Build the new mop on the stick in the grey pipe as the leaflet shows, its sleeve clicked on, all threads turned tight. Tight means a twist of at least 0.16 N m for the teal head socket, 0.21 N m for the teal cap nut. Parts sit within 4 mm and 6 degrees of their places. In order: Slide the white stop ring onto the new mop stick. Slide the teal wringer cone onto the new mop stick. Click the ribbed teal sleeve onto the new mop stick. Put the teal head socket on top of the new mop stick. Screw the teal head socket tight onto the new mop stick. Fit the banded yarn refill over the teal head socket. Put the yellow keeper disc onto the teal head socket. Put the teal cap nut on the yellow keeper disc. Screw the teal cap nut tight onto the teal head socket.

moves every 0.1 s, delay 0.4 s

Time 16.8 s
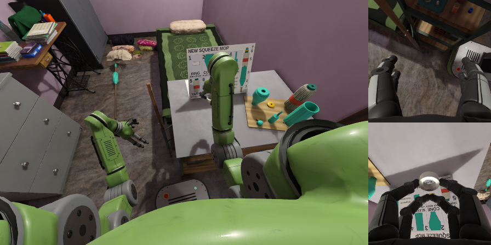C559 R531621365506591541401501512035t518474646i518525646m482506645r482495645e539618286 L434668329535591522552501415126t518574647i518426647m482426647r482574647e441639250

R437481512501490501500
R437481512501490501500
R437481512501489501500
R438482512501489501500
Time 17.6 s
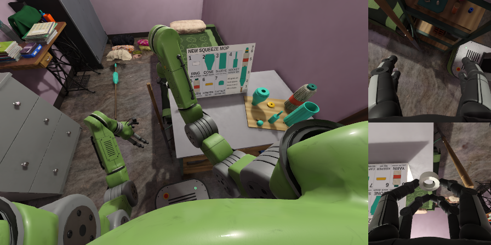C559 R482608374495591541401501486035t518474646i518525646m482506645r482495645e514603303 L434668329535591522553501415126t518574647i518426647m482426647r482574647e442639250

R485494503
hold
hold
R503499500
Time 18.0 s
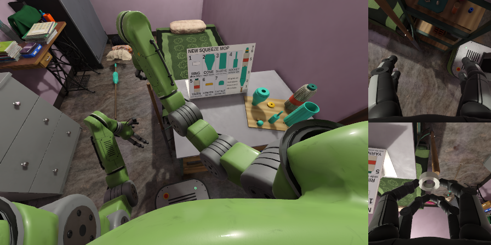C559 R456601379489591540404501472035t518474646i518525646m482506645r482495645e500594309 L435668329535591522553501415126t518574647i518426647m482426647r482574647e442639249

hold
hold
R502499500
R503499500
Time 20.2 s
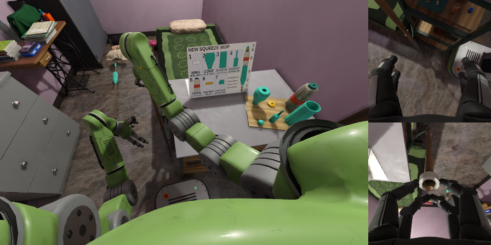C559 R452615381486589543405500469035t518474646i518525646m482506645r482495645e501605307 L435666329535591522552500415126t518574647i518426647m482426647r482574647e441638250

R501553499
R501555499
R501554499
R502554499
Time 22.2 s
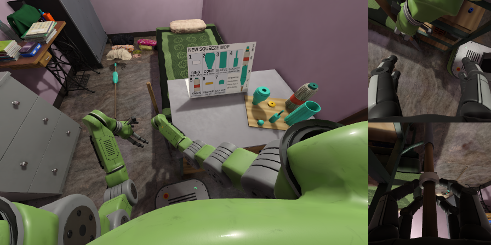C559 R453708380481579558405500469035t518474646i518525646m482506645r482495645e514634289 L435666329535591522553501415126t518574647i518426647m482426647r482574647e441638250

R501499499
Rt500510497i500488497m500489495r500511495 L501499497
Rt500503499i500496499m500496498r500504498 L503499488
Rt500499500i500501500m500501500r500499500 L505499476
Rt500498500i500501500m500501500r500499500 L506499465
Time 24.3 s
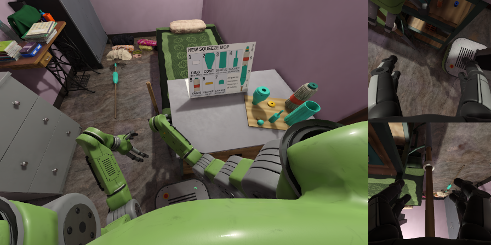C559 R457682365482579559404500470103t518440647i518559647m482553647r482447647e524641276 L437666310535591522552500415126t518574647i518426647m482426647r482574647e449639234

R492432495499505499500
R492432495500505500500
R491432494500506500500
R491431494500506499500
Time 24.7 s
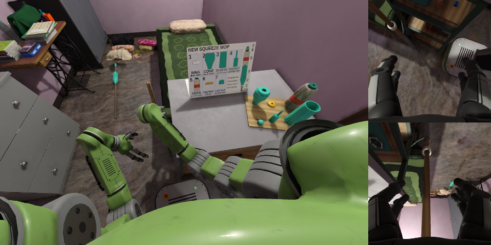C559 R454656362486580559403500477098t518443647i518557647m482556647r482445647e518637279 L437666310535591522552500415126t518574647i518426647m482426647r482574647e449639233

R492431495499505499500
R495432495499506499500
R499439495500507500500
R515475497500509500500
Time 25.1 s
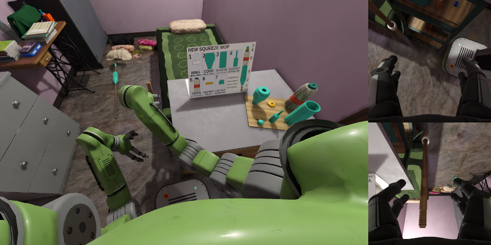C559 R451628360491580560401501484097t518444647i518557647m482556647r482445647e507627285 L437666310535591522552500415126t518574647i518426647m482426647r482574647e449639233

R531515501500510499500
R538545503500508499500
R536554504501506500500
R535558504501506499500
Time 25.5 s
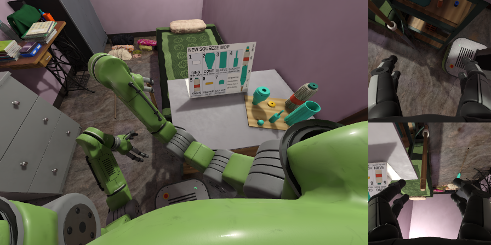C559 R449603358497580560400501493097t518444647i518557647m482556647r482445647e496609290 L438666310535591522553500415126t518574647i518426647m482426647r482574647e449639233

R536556504500506499500
R543549506500506499500
R550539507501506500500
R558523509501506500500
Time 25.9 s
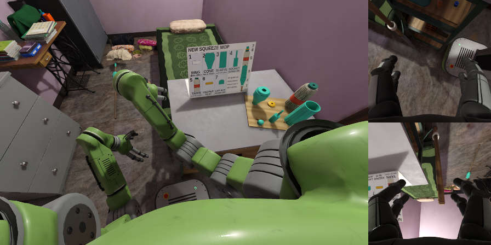C559 R463621360503580560400502504097t518444647i518557647m482556647r482445647e504620287 L437666310535591522552500415126t518574647i518426647m482426647r482574647e449639233

R563507510501506500500
R565492512501506499500
R563483512501506499500
R562478512501506499500
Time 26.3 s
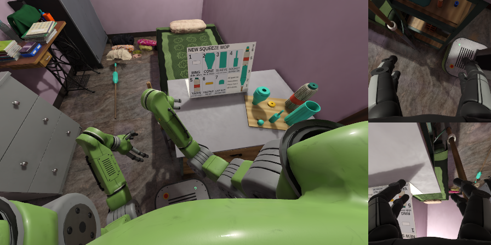C559 R482639362509579560401502512097t518444647i518557647m482556647r482445647e519633281 L438666310535591522552500415126t518574647i518426647m482426647r482574647e449639233

R562478511501506499500
R562478511501505499500
R562478511501505499500
R563478512502506499500
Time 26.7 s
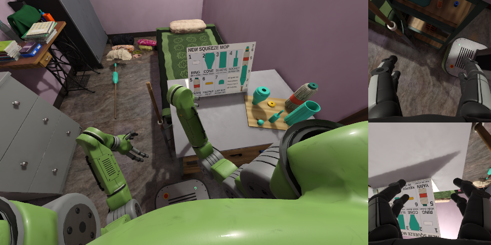C559 R507636367514579560402502520097t518444647i518557647m482556647r482445647e529637279 L437666310535591522552500415126t518574647i518426647m482426647r482574647e449639233

R562478512502506499500
R562478511502505499500
R562478511502505499500
R562477511502505499500
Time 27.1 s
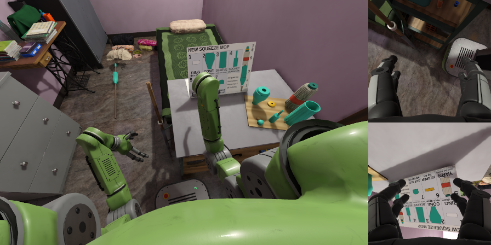C559 R533627372518578560404502526097t518444647i518557647m482556647r482445647e536635283 L437666310535591522552501415126t518574647i518426647m482426647r482574647e449639233

R562477511501506499500
R562478511501506499500
R562478511502505499500
R562479510503505499500
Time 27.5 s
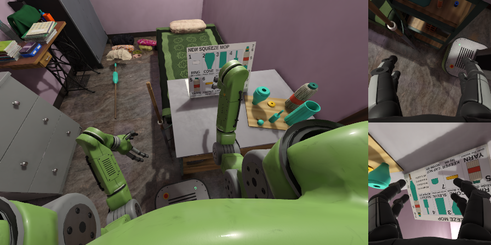C559 R559619377523576561406502533097t518444647i518557647m482556647r482445647e543631290 L437666310535591522552501415126t518574647i518426647m482426647r482574647e449639233

R561483508503506499500
R559498501503507499500
R554515492503507499500
R537534482503507499500
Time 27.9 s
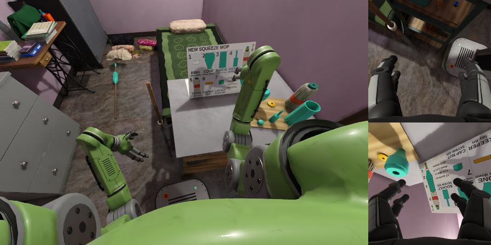C559 R581611381527575560408502539097t518444647i518557647m482556647r482445647e554625298 L437666310535591522553501415126t518574647i518426647m482426647r482574647e448639233

R518544476503506499500
R505541478503504499500
R499529483502503499500
R499515491 L499500499
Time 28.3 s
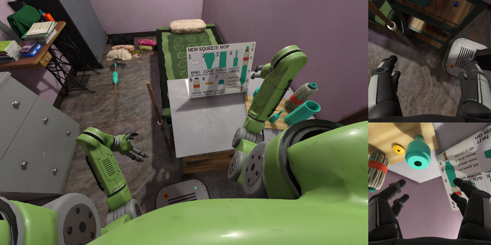C559 R608612381534573560412501548097t518444647i518557647m482556647r482445647e565624300 L437666310535591522553501415126t518574647i518426647m482426647r482574647e448639233

R499506496
hold
hold
hold
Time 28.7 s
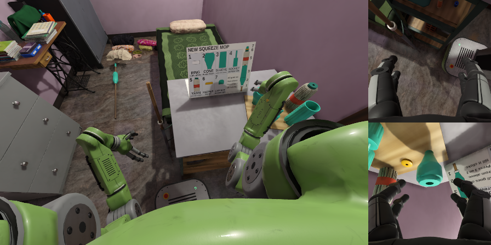C559 R610626374538571560415500553097t518444647i518557647m482556647r482445647e561634287 L437666310535591522552501415126t518574647i518426647m482426647r482574647e448639234

hold
R499498499 L499499498
R498499499
R498499499
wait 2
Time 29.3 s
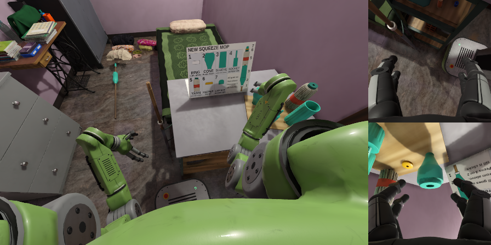C559 R610627373538571560415501553097t518444647i518557647m482556647r482445647e561635286 L437666310535591522552501415126t518574647i518426647m482426647r482574647e448639233

R503506504
R507514510
R509518514
R509518514
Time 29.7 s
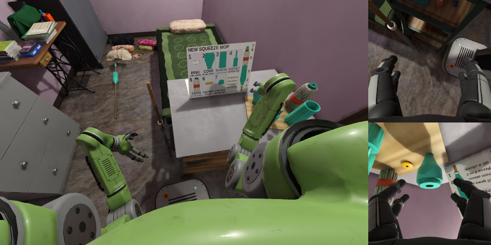C559 R610627374538571560415501553097t518444647i518557647m482556647r482445647e560635286 L437666309535591522553501415126t518574647i518426647m482426647r482574647e448639233

R509517513
R508516512t500502500i500498500m500498500r500503500
R507513511t500504500i500496500m500495500r500505500
R506511509t500504500i500495500
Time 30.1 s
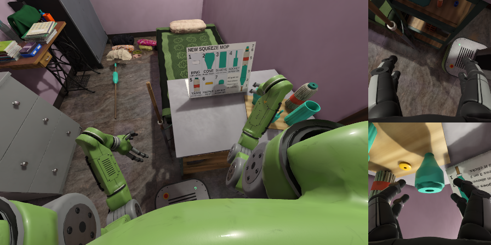C559 R613633378538571560415501553097t518444647i518557647m482556647r482445647e561636287 L437666309535591522553501415126t518574647i518426647m482426647r482574647e448639233

R504506505t500504500i500495500m500495500r500505500
R501502502i500495500m500495500r500505500
Rt500502500i500495500m500495500r500505500
Rt500502500i500495500m500495500r500505500
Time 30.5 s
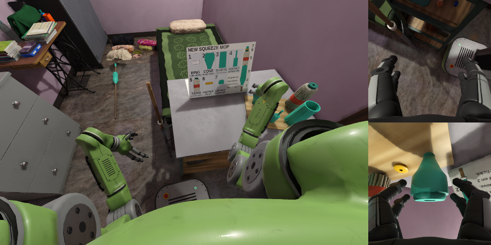C559 R616639383538571560415501553092t518446647i518554647m482553647r482448647e562636288 L437666309535591522553501415126t518574647i518426647m482426647r482574647e448639233

Rt500503500i500495500m500495500r500505500
Rt500504500i500495500m500495500r500505500
Rt500504500i500495500m500495500r500501500
Rt500504500i500501500m500501500
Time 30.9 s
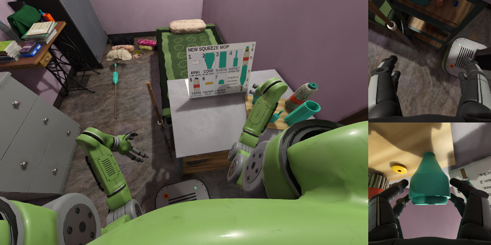C559 R617641385538571560415501553083t518450647i518548647m482547647r482453647e562636288 L437666309535591522552501415126t518574647i518426647m482426647r482574647e448639233

Rt500499500i500499500m500499500
Rt500506500i500489499m500489499r500512499
Rt500513499i500477497m500477497r500522497
Rt500519498i500472495m500472495r500529495
R499496499i500473496
R500485499m500475496
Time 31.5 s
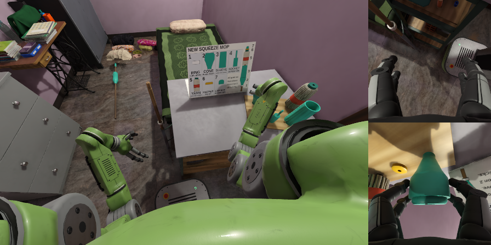C559 R617641385538571560415501553077t518453647i518546647m482545647r482455647e562636288 L437666309535591522552501415126t518574647i518426647m482426647r482574647e448639233

R500469499
R499454499
R495445499500499500500
R479450498500497500500
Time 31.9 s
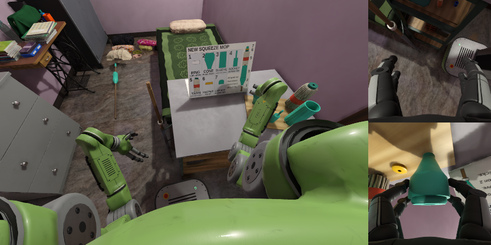C559 R617641384538571560415501553072t518455647i518543646m482541646r482456646e562636289 L437666309535591522552501415126t518574647i518426647m482426647r482574647e448639233

R460460497500494500500
R444474496500493500500
R436481496500491500500
R433486495499491500500
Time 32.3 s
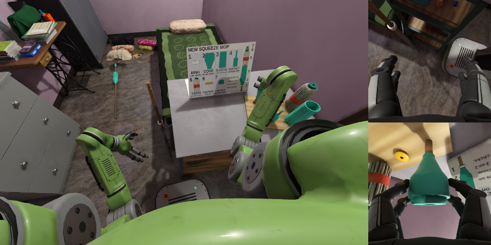C559 R616625384538571560415501553072t518455647i518543646m482541646r482457646e565630295 L437666309535591522552501415126t518574647i518426647m482426647r482574647e448639233

R433486495499491501500
R433487496500491501500
R433487496500490500500
R433487496500490500500
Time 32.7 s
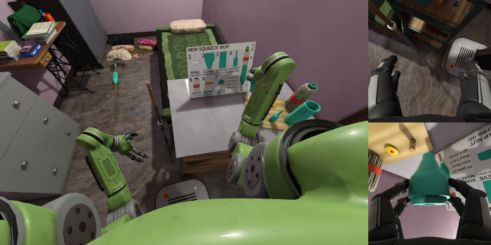C559 R596612384532570564410501544072t518455647i518543646m482541646r482457646e560627298 L437666309535591522553501415126t518574647i518426647m482426647r482574647e448639233

R434486495500490500500
R434487495500490500500
R434487496499491501500
R434487496499491501500
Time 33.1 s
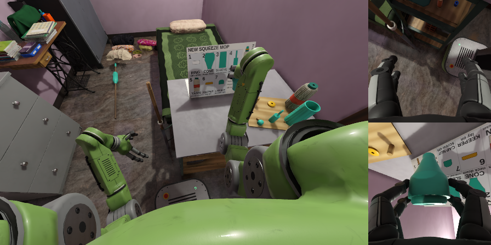C559 R572607382525570566406500534072t518455647i518543646m482541646r482457646e549626297 L437666309535591522552501415126t518574647i518426647m482426647r482574647e448639233

R434486496500490500500
R434486495500490500500
R435485496500490501500
R435486496500491501500
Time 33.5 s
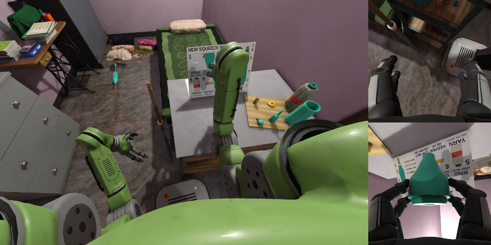C559 R545602381516570569402501522072t518455647i518543646m482541646r482457646e539623298 L437666309535591522553501415126t518574647i518426647m482426647r482574647e449639233

R435486496501491500500
R435486495501490500500
R436486495500490501500
R436486496500490501500
